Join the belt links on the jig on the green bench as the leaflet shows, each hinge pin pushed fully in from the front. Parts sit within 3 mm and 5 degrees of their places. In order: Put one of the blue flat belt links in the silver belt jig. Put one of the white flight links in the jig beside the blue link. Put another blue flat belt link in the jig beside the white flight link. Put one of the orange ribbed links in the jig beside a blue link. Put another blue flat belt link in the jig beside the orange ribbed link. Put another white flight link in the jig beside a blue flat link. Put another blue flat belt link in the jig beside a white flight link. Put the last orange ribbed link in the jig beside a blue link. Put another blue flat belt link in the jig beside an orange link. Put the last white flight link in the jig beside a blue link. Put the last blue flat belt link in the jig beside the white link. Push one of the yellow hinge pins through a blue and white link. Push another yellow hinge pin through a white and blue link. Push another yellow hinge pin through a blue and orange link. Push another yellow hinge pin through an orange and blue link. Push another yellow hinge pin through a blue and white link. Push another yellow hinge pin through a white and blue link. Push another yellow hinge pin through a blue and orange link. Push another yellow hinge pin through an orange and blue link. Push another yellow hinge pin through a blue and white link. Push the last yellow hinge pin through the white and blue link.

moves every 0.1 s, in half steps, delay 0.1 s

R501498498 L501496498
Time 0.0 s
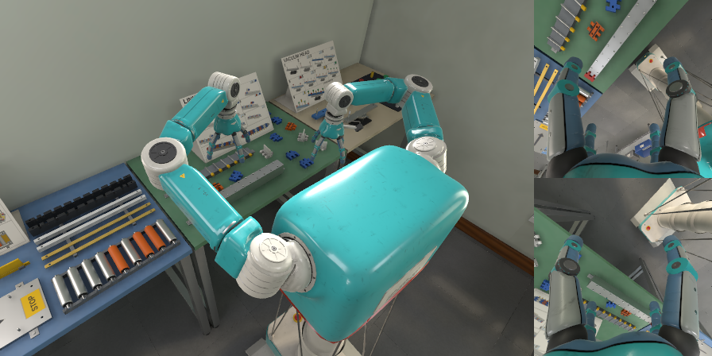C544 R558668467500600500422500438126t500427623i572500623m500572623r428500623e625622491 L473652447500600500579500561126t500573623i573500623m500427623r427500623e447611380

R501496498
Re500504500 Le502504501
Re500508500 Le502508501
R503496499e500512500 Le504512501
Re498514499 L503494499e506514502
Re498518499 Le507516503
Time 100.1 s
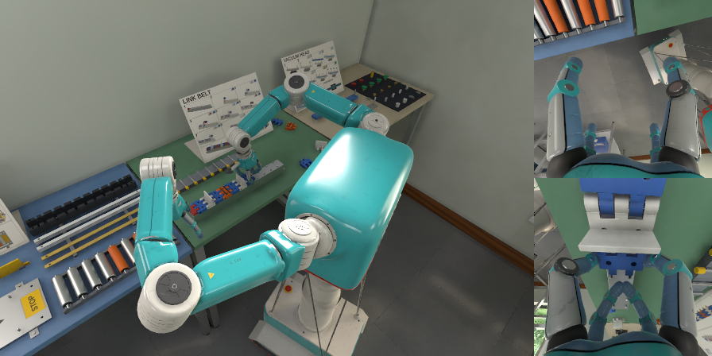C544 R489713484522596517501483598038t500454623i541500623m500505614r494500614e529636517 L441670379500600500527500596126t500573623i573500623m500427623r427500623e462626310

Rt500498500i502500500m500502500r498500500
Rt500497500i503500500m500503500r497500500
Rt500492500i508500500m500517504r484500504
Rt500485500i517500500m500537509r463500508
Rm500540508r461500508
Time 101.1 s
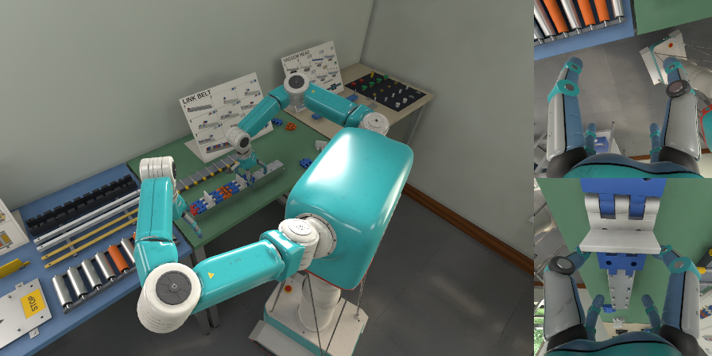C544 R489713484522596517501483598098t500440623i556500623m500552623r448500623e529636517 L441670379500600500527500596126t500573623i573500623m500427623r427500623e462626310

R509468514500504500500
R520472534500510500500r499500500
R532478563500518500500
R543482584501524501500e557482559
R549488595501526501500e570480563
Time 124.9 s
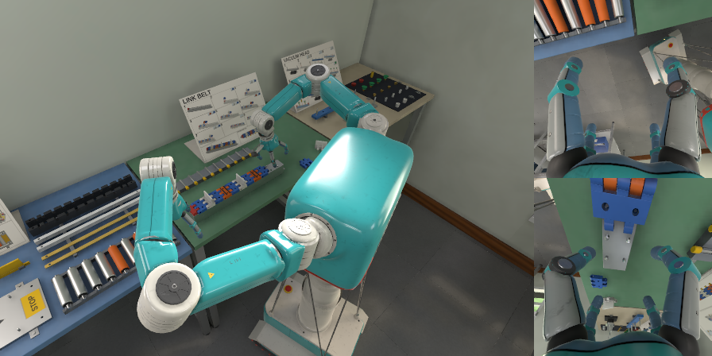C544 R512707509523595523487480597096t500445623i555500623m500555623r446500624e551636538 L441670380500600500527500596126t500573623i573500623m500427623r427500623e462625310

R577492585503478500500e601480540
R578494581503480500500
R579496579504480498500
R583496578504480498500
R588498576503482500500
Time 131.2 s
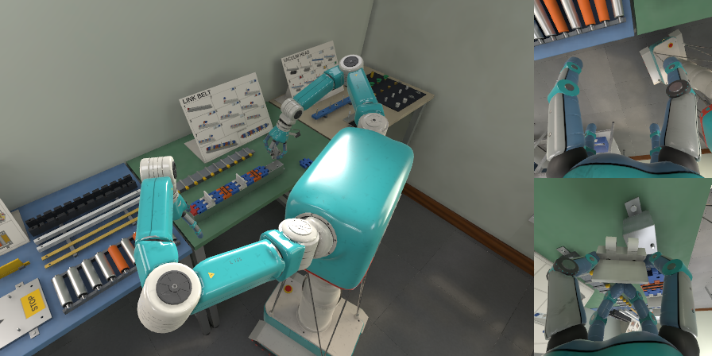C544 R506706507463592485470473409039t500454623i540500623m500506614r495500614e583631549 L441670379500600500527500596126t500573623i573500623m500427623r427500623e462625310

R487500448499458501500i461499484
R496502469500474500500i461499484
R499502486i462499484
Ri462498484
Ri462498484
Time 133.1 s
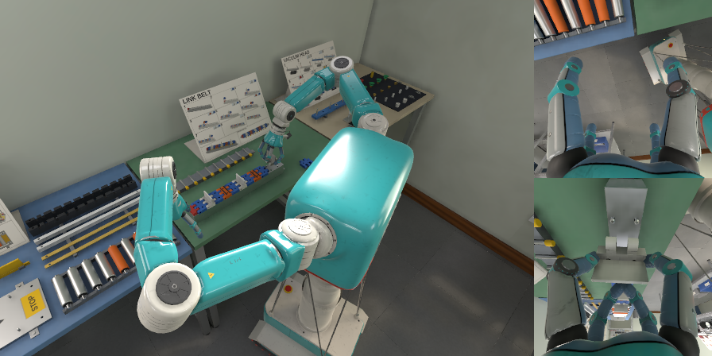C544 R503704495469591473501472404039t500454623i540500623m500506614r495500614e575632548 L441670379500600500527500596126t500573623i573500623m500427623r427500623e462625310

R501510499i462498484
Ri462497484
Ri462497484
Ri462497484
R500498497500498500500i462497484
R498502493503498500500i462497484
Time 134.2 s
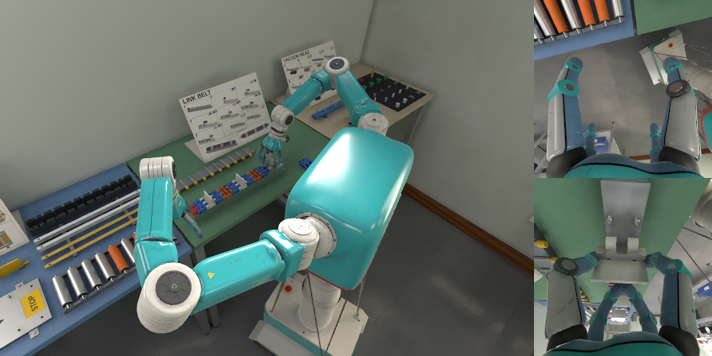C544 R502708493471592475503475403039t500454623i540500623m500506614r495500614e571633547 L441670379500600500527500596126t500573623i573500623m500427623r427500623e462625310

R497506495503500500500i462497484
R500508494501500499500i462497484
R500508497i462497484
R501508499i462497484
R501508499i462497484
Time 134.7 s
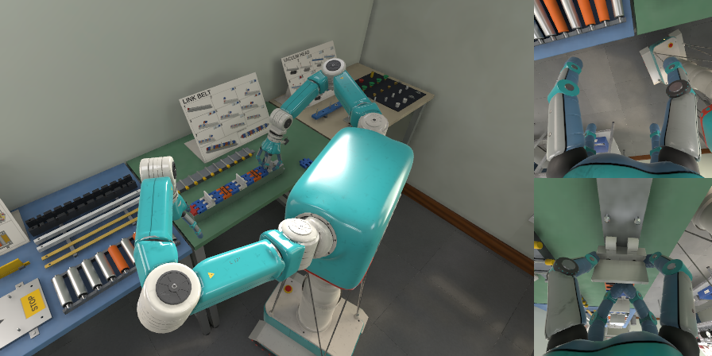C544 R502711492472593477503477403039t500454623i540500623m500506614r495500614e568634546 L441670379500600500527500596126t500573623i573500623m500427623r427500623e462625310

R501510499i462497484
R503508500i462496485
Ri462496485
Ri462496485
R501498499i462496485
Ri462496485
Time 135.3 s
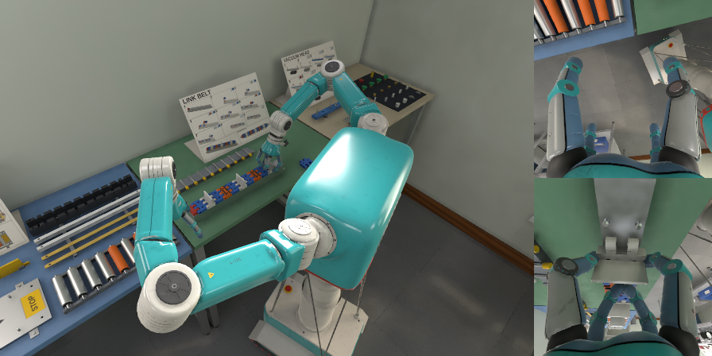C544 R501713492472593477503477403039t500454623i540500622m500506614r495500614e567635546 L441670379500600500527500596126t500573623i573500623m500427623r427500623e462625310

Rt500516498i479498495m500495497r505500497
Rt500499500i499500500m500499500r501500500
R501496499t500499500i501500500m500501500r499500500
Rt500498500i503500500m500502500r497500500
Rt500498500i503500500m500503500r497500500
Rt500494500i507500500m500514504r485500504
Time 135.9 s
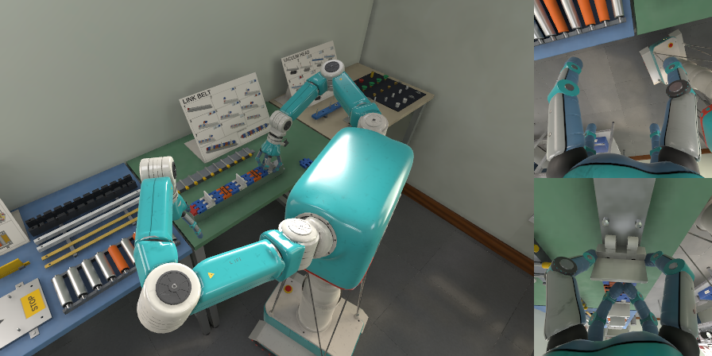C544 R501713492472593477503477403046t500450623i543500623m500509615r492500614e567635546 L441670379500600500527500596126t500573623i573500623m500427623r427500623e462625310

Rt500486500i517500500m500535508r465500508
Rt500486499i515500500m500539507r460500508
Rt500494500i507500500m500532504r468500505
Rt500502500i499500500m500519501r481500501
Rt500506501r491500500
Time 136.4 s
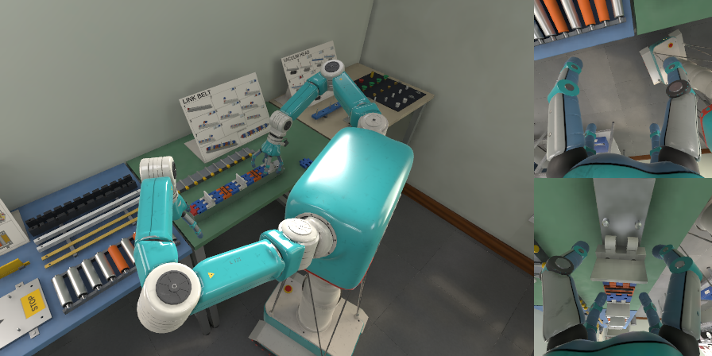C544 R502713492472593477503477403098t500436623i557500623m500548623r452500624e567635546 L441670379500600500527500596126t500573623i573500623m500427623r427500623e462625310

R503494500t500507500r495500499
R503482500t500506500r497500500
R500466500m500501500
R500442500r499500500
R500420500
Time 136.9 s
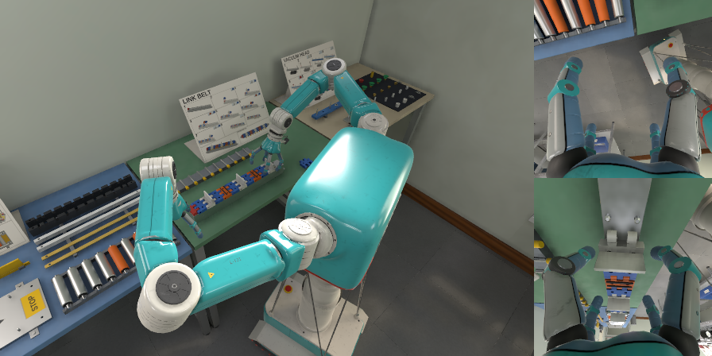C544 R502708492472593477503477403096t500445623i555500623m500554624r445500623e568634546 L441670379500600500527500596126t500573623i573500623m500427623r427500623e462625310

R501412499
R501418499e518458492
R500438500
R500458500
R501478499
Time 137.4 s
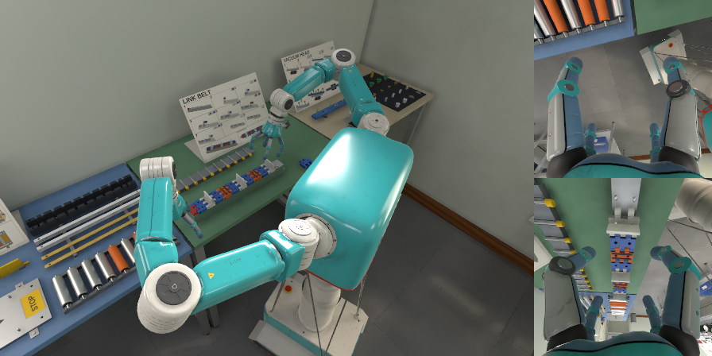C544 R502689492472593477503477403095t500445623i555500623m500554624r445500623e573624545 L441670379500600500527500596126t500573623i573500623m500427623r427500623e462626310

hold
hold
hold
B498500495
B494500482
R503498500 B489500464
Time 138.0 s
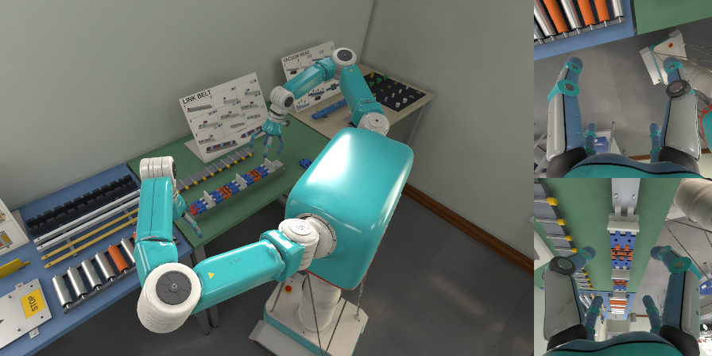C544 R502688492472593477503476403095t500445623i555500623m500554624r445500623e574623544 L441670380500600500528500596126t500573623i573500623m500427623r427500623e462626310

R507496501 L506496500 B485500449
B481499438
L500498503 B479497430
B479496425
B481494425
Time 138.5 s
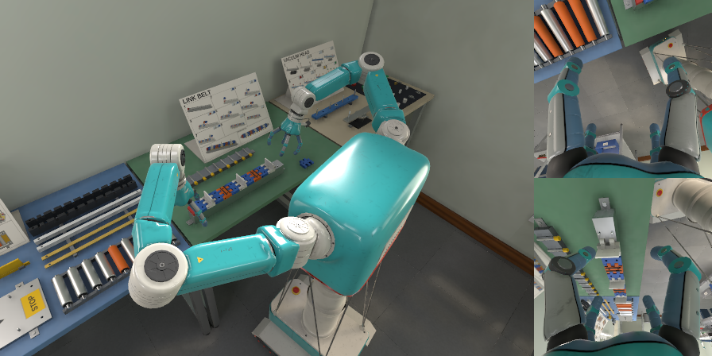C544 R522688495469593481487476404095t500445623i555500623m500554624r445500623e601623535 L444670394500600500542500591126t500573623i573500623m500427623r427500623e454626322

B484493431
B488491443
B493490464
hold
R498498499 L499498497
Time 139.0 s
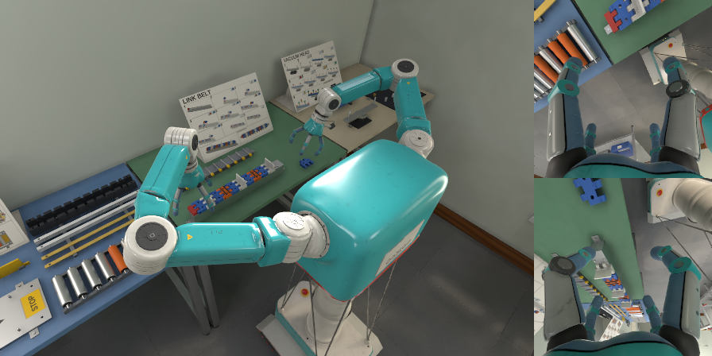C544 R542688496466593487472476407095t500445623i555500623m500554624r445500623e627623523 L448669409500600500557500582126t500573623i573500623m500427623r427500623e446626337

R499498497 L500498494
L503496493
R502496496
hold
hold
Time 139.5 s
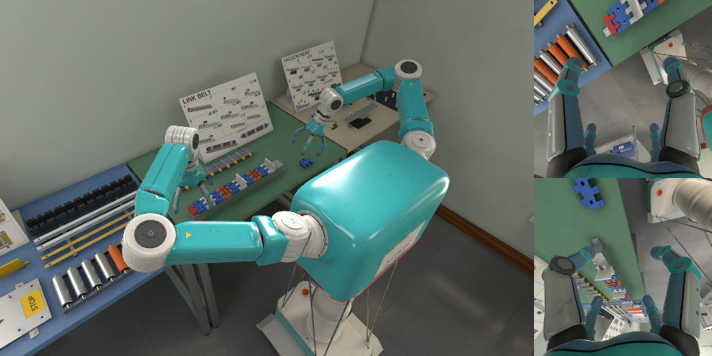C544 R543688496466593487471477407095t500445623i555500623m500554624r445500623e628623522 L448670410500600500558500582126t500573623i573500623m500427623r427500623e445626338

hold
hold
R501498509501512498500 B500500500
R502498522502528496500
R503496536500548494500
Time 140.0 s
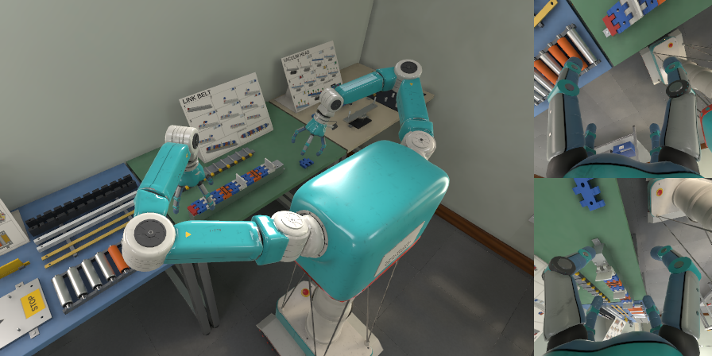C544 R543688497466593488467477408095t500445623i555500623m500554624r445500623e628623522 L448670410500600500558500582126t500573623i573500623m500427623r427500623e445626338

R502496546500562494500
R504498554501568492500
R503498555499570491500e485484494
R503506555497570492500e480488496
R501520555497570492500e476500501
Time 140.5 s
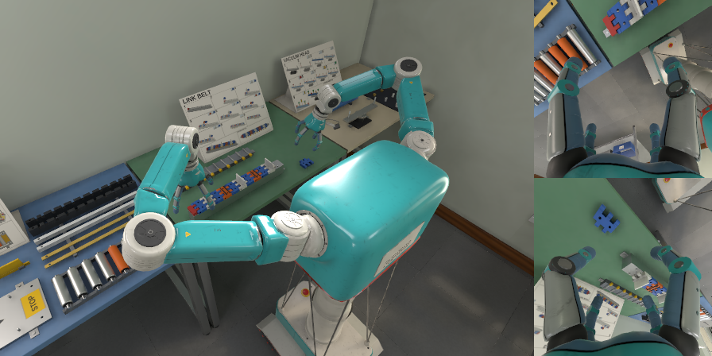C544 R544688510471596506423481440095t500445623i555500623m500554624r445500623e627620521 L448670410500600500558500582126t500573623i573500623m500427623r427500623e445626338

R501546555496570494500e469514507
R503570551496564494500
R503586540495552496500
R502594527497538497500
R501580513498522499500
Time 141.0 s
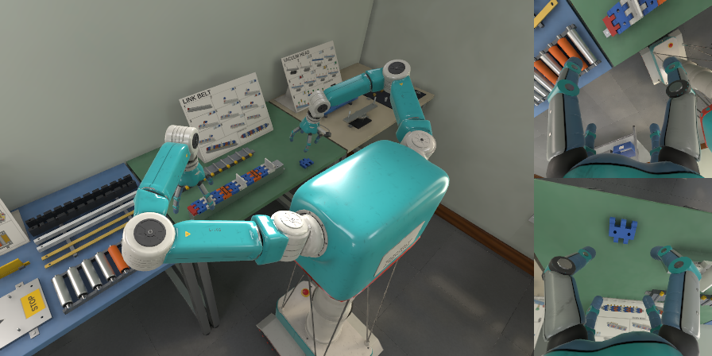C544 R544702524484598515401485494095t500445623i555500623m500554624r445500623e619625523 L448670410500600500558500582126t500573623i573500623m500427623r427500623e445625338

R502564505500510500500e482528506
R502536501
R501516498
R501504498500500500500
hold
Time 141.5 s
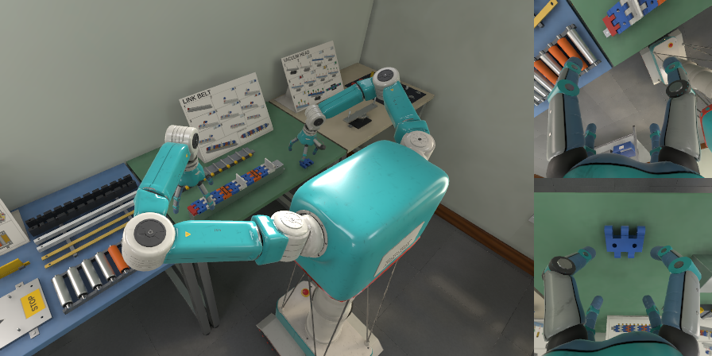C544 R544717527486598516401486505095t500445623i555500623m500554624r445500623e614632524 L448670410500600500558500582126t500573623i573500623m500427623r427500623e445626338

hold
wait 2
R500506500
R498516499
R497528497500502500500
R499534497t500504500i496500500m500497499r504500500
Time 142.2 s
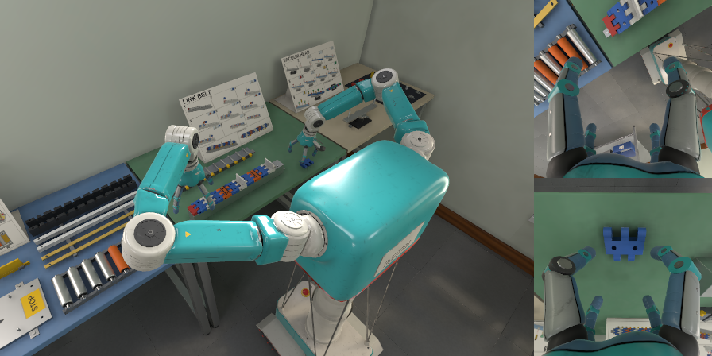C544 R544719527487598516401486505095t500445623i555500623m500554624r445500623e614633524 L448670410500600500558500582126t500573623i573500623m500427623r427500623e445626338

R501530498t500512500i488500500m500490499r512500500
R501518498i488500500m500489500r512500500
Rt500509500i488500500m500488500r512500500
R500500500t500493500i501500500m500488500r512500500
Rm500488500r512500500
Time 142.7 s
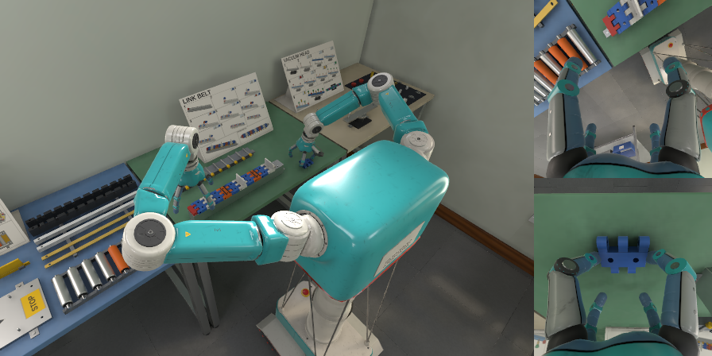C544 R544726527487598516401486506076t500454623i546500623m500544623r457500623e612637525 L448670410500600500558500582126t500573623i573500623m500427623r427500623e445626338

Rm500488500r512500500
Rt500506500i491500500m500494499r506500499
Rt500521498i473500495m500480493r520500493
Rt500504500i497500500m500497500r503500500
Rt500507499i491500498m500492498r508500498
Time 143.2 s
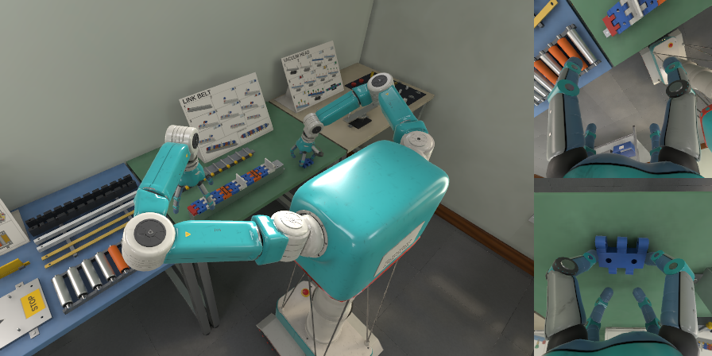C544 R543726527487598516401486506062t500452623i542500623m500528622r473500622e611638525 L448670410500600500558500582126t500573623i573500623m500427623r427500623e445626338

Rt500519497i475500493m500484493r516500493
Rt500531492i459500484m500470481r530500481
R501494498t500531492i460500484m500474483
R501482498m500487492r513500492
R501464498500504500500m500491496r509500496
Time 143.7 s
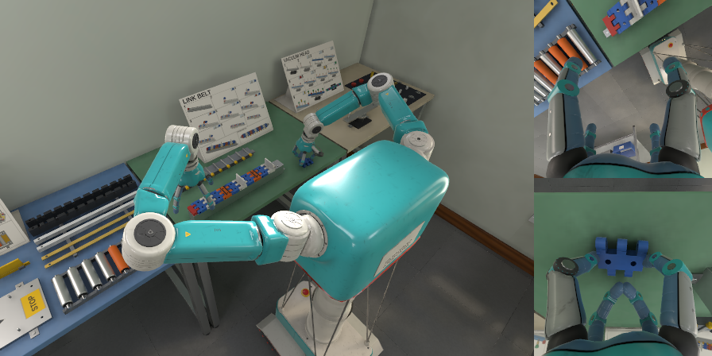C544 R543726527487598516401486506039t500453623i540500622m500506612r495500612e611637525 L448670410500600500558500582126t500573623i573500623m500427623r427500623e445626338

R492444492500516500500
R482430486500530500500e485460489
R471434477500548500500m500490493r509500493e463462485
R462448471500564500500e447472482
R459466468498570499500e437484480
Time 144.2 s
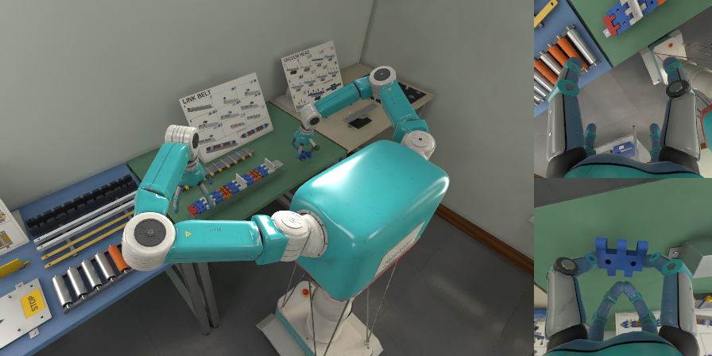C544 R540712524490598518405486527040t500453623i540500622m500506614r495500614e609630523 L448670410500600500558500582126t500573623i573500623m500427623r427500623e445625338

R457476469500570500500
R457488467500572500500
R459494468500572500500
R461498469498570499500i462499485
R460498471498570499500e441508471
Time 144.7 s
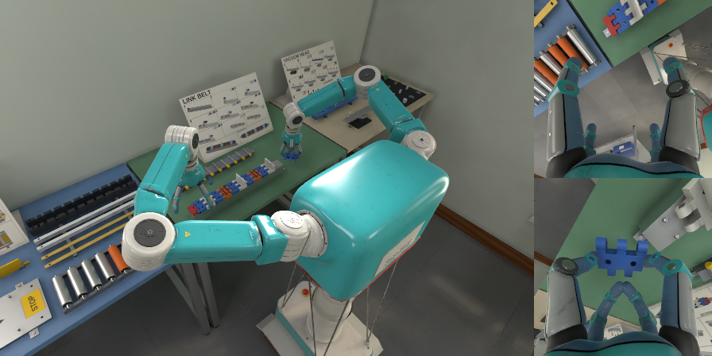C544 R529707516504598519441487580039t500453623i540500622m500506614r495500614e592628517 L448670410500600500558500582126t500573623i573500623m500427623r427500623e445625338

R460498471500570500500i463499485e442504467
R462496471500564500500i463499485
R474500479500546500500i463499485
R486504488500530500500i463498485
R494502493i463498485
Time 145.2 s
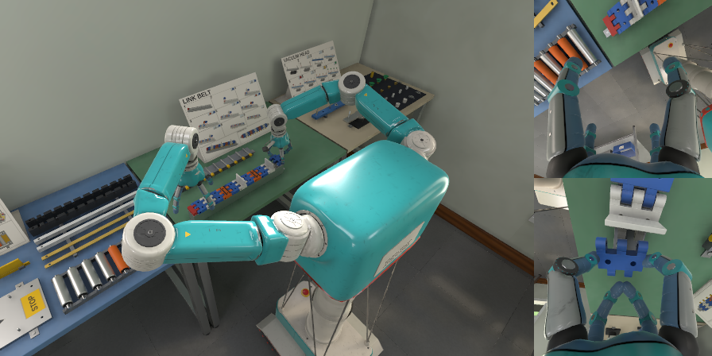C544 R519708509514598513494488599040t500453623i540500622m500506614r495500614e578631510 L448670410500600500558500582126t500573623i573500623m500427623r427500623e445626338

R500498496499504502500i463498485
R501496498i463498485
Ri463498485
R500498500i463498485
R499502502499498502500i463498485
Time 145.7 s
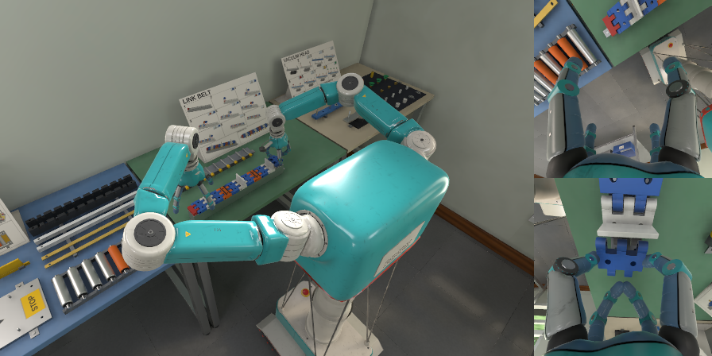C544 R518708508515598512501488599040t500453623i540500622m500506614r495500614e577631509 L448670410500600500558500582126t500573623i573500623m500427623r427500623e445626338

R500504504497496503500i463498485
R501504507497496503500i463498485
R500506506497498503500i463497485
R498508504497498501500i463497485
R499508502497498501500i463497485
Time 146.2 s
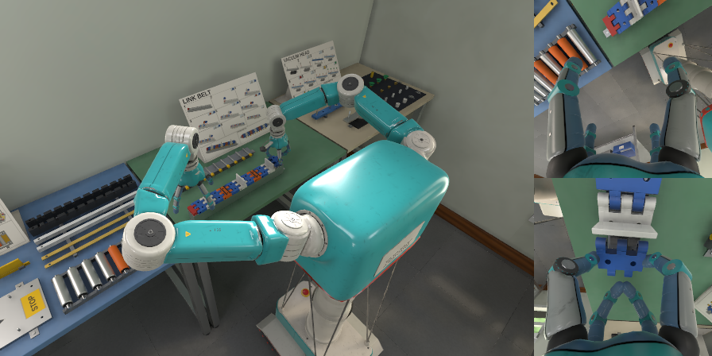C544 R518710510512599510499490600040t500453623i540500622m500506614r495500614e578633510 L448670410500600500558500582126t500573623i573500623m500427623r427500623e445626338

R500508500i463497485
R502508501i463497485
R501508498i463497485
R501508498i463497485
R501508498i463497485
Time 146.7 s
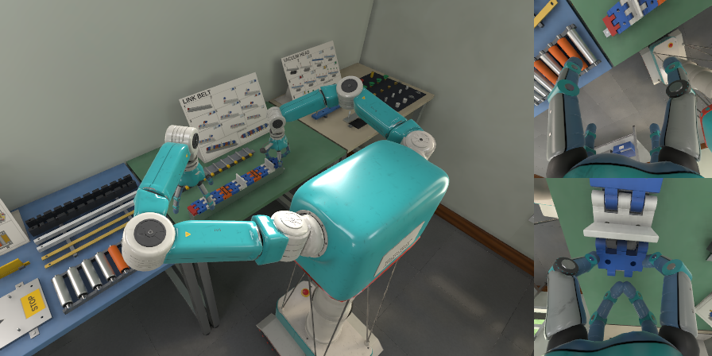C544 R517713510512599509498491600040t500453623i540500622m500506614r495500614e578635511 L448670410500600500558500582126t500573623i573500623m500427623r427500623e445626338

R503506499i463497485
Ri463497485
Ri463496485
Ri463496485
Rt500526494i467498489m500492494r508500495
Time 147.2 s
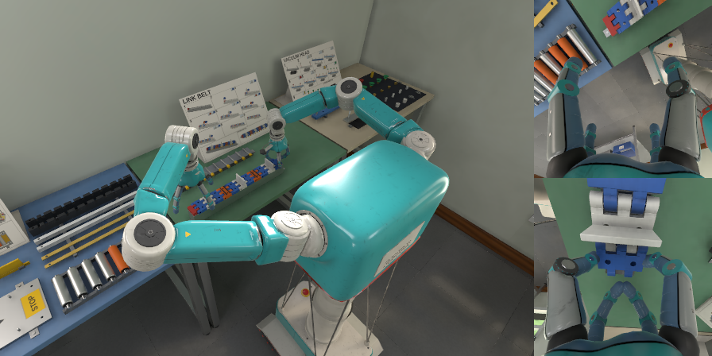C544 R517714510512599509498491600040t500453623i540500622m500506614r495500614e578636511 L448670410500600500558500582126t500573623i573500623m500427623r427500623e445626338

R501498498t500511499i485498497m500496498r504500498
Rt500499500i501500500m500501500r499500500
R501496498t500498500i502500500m500502500r498500500
Rt500498500i503500500m500502500r497500500
Rt500497500i503500500m500503500r497500500
